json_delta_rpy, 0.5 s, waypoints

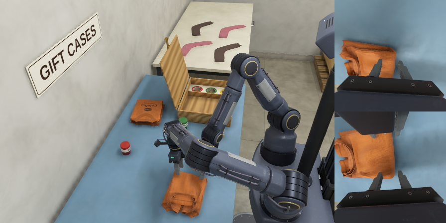R 390 19 56, 14 15 -98, -4 -99 -16, 44. L 501 17 57, -14 15 -98, -6 -99 -15, 45. Base. Camera 280 912 1113, 22 -76 -61, -97 -25 -5

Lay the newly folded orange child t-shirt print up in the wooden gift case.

{"right": {"position": {"x": -0.8, "y": 0.5, "z": -31.7}, "rotation": {"roll": 0.3, "pitch": -0.4, "yaw": -0.1}}, "left": {"position": {"x": 0.4, "y": -2.2, "z": -31.0}, "rotation": {"roll": 0.4, "pitch": 0.2, "yaw": -0.5}}}
